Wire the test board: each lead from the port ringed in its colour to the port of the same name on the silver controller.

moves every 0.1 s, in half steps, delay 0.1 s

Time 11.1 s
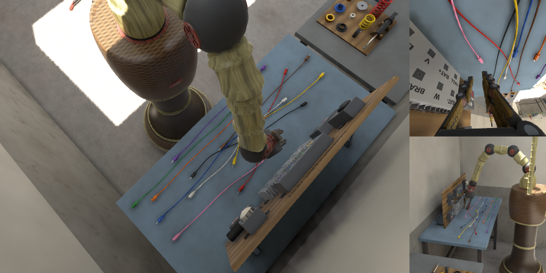C574 R567735313547580536441498580024e502587327

R508530514492462510500
R508530514491462508500
R508534514491468508500
R508536514491478505500
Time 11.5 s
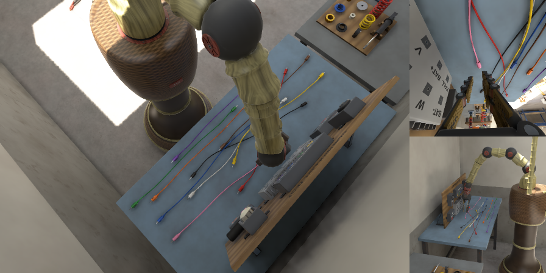C574 R569742316531585542421498562024e509593328

R503524510497488502500
hold
hold
hold
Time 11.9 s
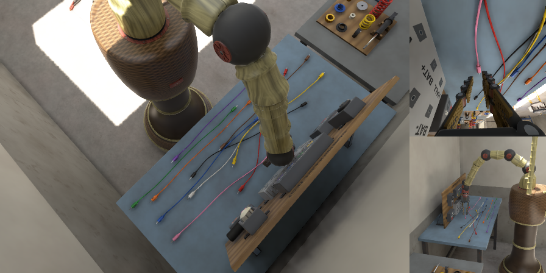C574 R570746317526587543417498556024e511596328

hold
R495514503
R493528504
R492534502
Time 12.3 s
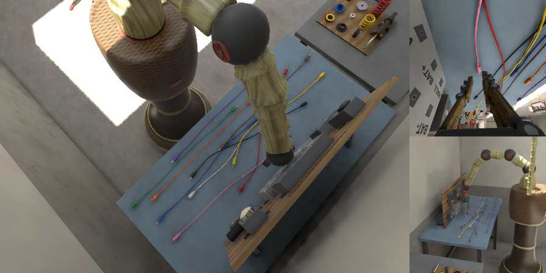C574 R570747317527587542417498556024e511597328

R497524499
R496518500
R497510502
R498508501
